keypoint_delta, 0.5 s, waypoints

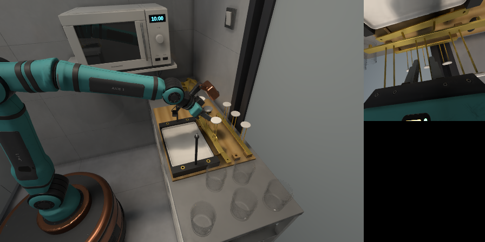R 106 473 621, 68 71 19, -28 0 96, 27. Base. Camera 1420, -2 63 78, 100 3 0

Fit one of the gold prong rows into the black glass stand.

R451523486492502526507502474 B500500500
